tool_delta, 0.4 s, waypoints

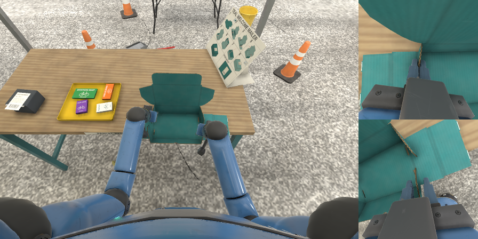R 118 733 398, -5 88 46, 97 16 -20, 26. L -140 756 513, 12 81 58, 98 1 -22, 6. Base. Head 0 57. Camera 1609, 0 84 54, 100 0 0

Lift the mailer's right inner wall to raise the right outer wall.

R500500479500500500500 L502499501499497500494 B500500500
